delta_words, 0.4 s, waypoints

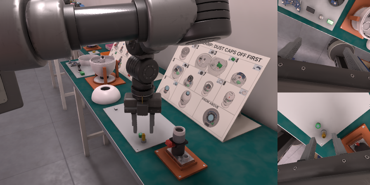R 5 439 620, 0 100 0, 100 0 -5, 41. L -379 262 1229, 0 100 0, 63 0 -78, 110. Camera 1315, -1 45 90, 100 2 0

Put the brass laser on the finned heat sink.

R down 24 near 1 tipaway 0 close 17 L right 0
